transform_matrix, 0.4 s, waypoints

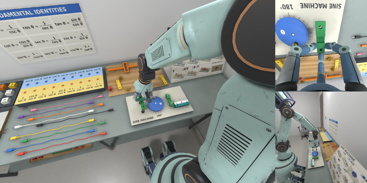R 349 102 91, -1 11 -99, 51 86 9, 23, tips 0 -21 146, 17 9 146, -16 9 146. Base. Camera 45 193 635, 53 -13 -84, -24 -97 0
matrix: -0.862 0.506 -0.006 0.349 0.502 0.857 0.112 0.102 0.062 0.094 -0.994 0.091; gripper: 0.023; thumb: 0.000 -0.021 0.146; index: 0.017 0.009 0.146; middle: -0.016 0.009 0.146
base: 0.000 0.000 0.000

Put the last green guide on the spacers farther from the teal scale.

matrix: -0.862 0.507 -0.015 0.349 0.504 0.860 0.078 0.103 0.052 0.060 -0.997 0.085; gripper: 0.008; thumb: 0.000 -0.014 0.143; index: 0.012 0.004 0.144; middle: -0.011 0.006 0.144
